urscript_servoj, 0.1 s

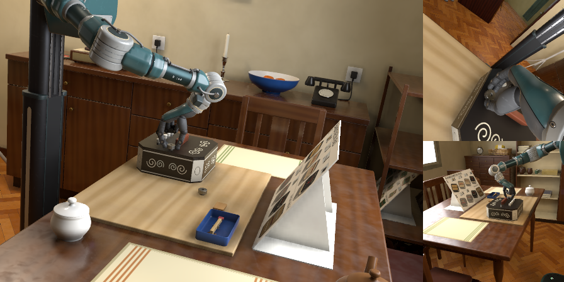R joints 67 21 -89 68 95 -105 -143, 480 -88 875, 0 1 -100, -98 -20 0, 23, tips 16 26 125, 24 64 126, 7 64 125, -10 40 66, -21 39 60. Torso joints 787. Base. Camera 1114 -1374 1321, -35 89 -28, 91 40 13
servoj([1.1681, 0.3716, -1.5570, 1.1825, 1.6502, -1.8268, -2.4977])
rq_move(194)
set_thumb([0.016, 0.026, 0.125])
set_index([0.024, 0.064, 0.126])
set_middle([0.007, 0.064, 0.125])
set_ring([-0.010, 0.040, 0.066])
set_little([-0.021, 0.039, 0.060])
set_torso([0.787])
set_base([0.000, 0.000, 0.0000])

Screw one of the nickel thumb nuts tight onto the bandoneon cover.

servoj([1.2259, 0.3362, -1.6763, 1.2148, 1.6154, -1.8411, -2.6772])
rq_move(208)
set_thumb([0.015, 0.026, 0.125])
set_index([0.024, 0.058, 0.126])
set_middle([0.007, 0.059, 0.125])
